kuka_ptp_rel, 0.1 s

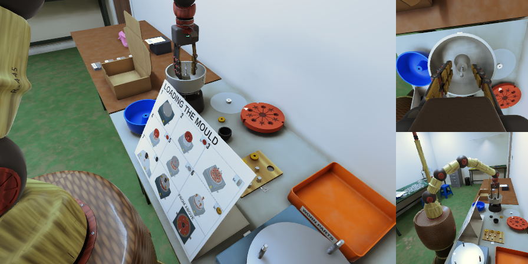R joints -31 40 22 62 0 56 -44, 660 374 178, -1 0 -100, 96 -26 -1, 54. Torso joints 246. Base. Camera 141 -269 613, 49 54 -69, 74 -67 1

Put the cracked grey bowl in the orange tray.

PTP_REL {A1 -0.06, A2 0.17, A3 0.14, A4 0.00, A5 -0.19, A6 -0.36, A7 0.29}
GRIP(13.9)
